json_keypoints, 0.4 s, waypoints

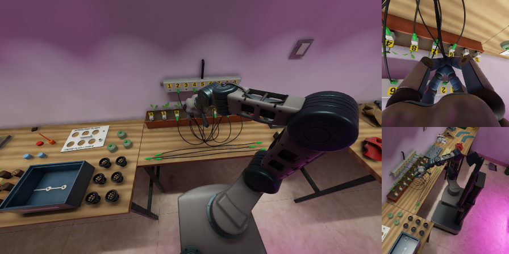R 523 83 248, 57 20 -80, 31 84 43, 0, tips 0 -11 160, 15 0 160, 0 8 157, -9 0 158. Base. Head -8 50. Camera 16 152 724, 64 -9 -77, -14 -99 0
{"arm": {"points": [454.5, 59.5, 343.6, 519.6, 74.7, 243.4, 525.9, 91.6, 252.1], "thumb": [0.0, -11.3, 159.7], "index": [15.5, 0.0, 159.9], "middle": [0.0, 7.5, 156.7], "ring": [-9.2, 0.0, 157.7]}, "base": [0.0, 0.0, 0.000], "head": [-0.141, 0.872]}

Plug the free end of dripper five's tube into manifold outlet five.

{"arm": {"points": [514.8, 6.1, 386.6, 578.4, -12.6, 286.0, 592.1, -0.8, 294.5], "thumb": [0.0, 17.4, 139.9], "index": [-24.6, 0.0, 130.5], "middle": [0.0, -24.7, 130.9], "ring": [24.8, 0.0, 131.7]}, "base": [0.2, 0.0, 0.000]}
